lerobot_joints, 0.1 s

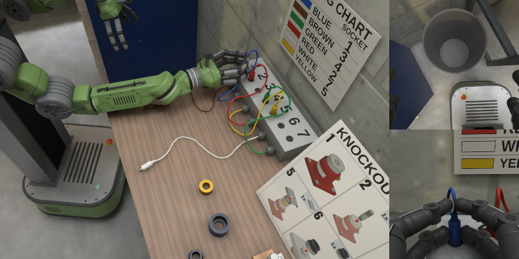R joints -9 11 13 77 73 -24 31, 735 -7 98, 88 48 3, 48 -88 2, 0, tips 18 -8 145, 18 8 145, -18 14 146, -18 -14 146. L joints -2 -51 45 131 131 133 -140, 328 188 8, 34 -1 -94, -6 -100 -1, 126, tips 18 74 147, 18 -74 147, -18 -74 147, -18 74 147. Torso joints 709. Camera 633 -720 777, -3 56 -83, 100 8 2
{"right_j1.pos": -9.4, "right_j2.pos": 10.8, "right_j3.pos": 12.8, "right_j4.pos": 77.2, "right_j5.pos": 72.6, "right_j6.pos": -24.1, "right_j7.pos": 30.8, "right_grip.pos": 0, "right_thumb_x.pos": 18.2, "right_thumb_y.pos": -8.4, "right_thumb_z.pos": 145.2, "right_index_x.pos": 18.4, "right_index_y.pos": 8.1, "right_index_z.pos": 144.5, "right_middle_x.pos": -18.4, "right_middle_y.pos": 14.3, "right_middle_z.pos": 145.6, "right_ring_x.pos": -18.4, "right_ring_y.pos": -13.5, "right_ring_z.pos": 145.6, "left_j1.pos": -2.2, "left_j2.pos": -50.6, "left_j3.pos": 45.2, "left_j4.pos": 130.8, "left_j5.pos": 130.9, "left_j6.pos": 133.1, "left_j7.pos": -140.4, "left_grip.pos": 100, "left_thumb_x.pos": 18.4, "left_thumb_y.pos": 74.0, "left_thumb_z.pos": 146.6, "left_index_x.pos": 18.4, "left_index_y.pos": -74.1, "left_index_z.pos": 146.5, "left_middle_x.pos": -18.4, "left_middle_y.pos": -74.1, "left_middle_z.pos": 146.5, "left_ring_x.pos": -18.4, "left_ring_y.pos": 74.1, "left_ring_z.pos": 146.5, "t1.pos": 708.5}

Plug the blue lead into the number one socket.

{"right_j1.pos": -9.3, "right_j2.pos": 10.8, "right_j3.pos": 12.6, "right_j4.pos": 77.1, "right_j5.pos": 72.9, "right_j6.pos": -24.1, "right_j7.pos": 30.5, "right_grip.pos": 23, "right_thumb_x.pos": 18.2, "right_thumb_y.pos": -21.1, "right_thumb_z.pos": 146.8, "right_index_x.pos": 18.4, "right_index_y.pos": 23.1, "right_index_z.pos": 146.8, "right_middle_x.pos": -18.4, "right_middle_y.pos": 21.8, "right_middle_z.pos": 146.6, "right_ring_x.pos": -18.4, "right_ring_y.pos": -21.8, "right_ring_z.pos": 146.5, "left_j1.pos": -2.2, "left_j2.pos": -50.5, "left_j3.pos": 45.2, "left_j4.pos": 130.7, "left_j5.pos": 130.9, "left_j6.pos": 133.1, "left_j7.pos": -140.4, "left_grip.pos": 100, "left_thumb_x.pos": 18.4, "left_thumb_y.pos": 74.0, "left_thumb_z.pos": 146.6, "left_index_x.pos": 18.4, "left_index_y.pos": -74.1, "left_index_z.pos": 146.5, "left_middle_x.pos": -18.4, "left_middle_y.pos": -74.1, "left_middle_z.pos": 146.5, "left_ring_x.pos": -18.4, "left_ring_y.pos": 74.1, "left_ring_z.pos": 146.5, "t1.pos": 708.6}
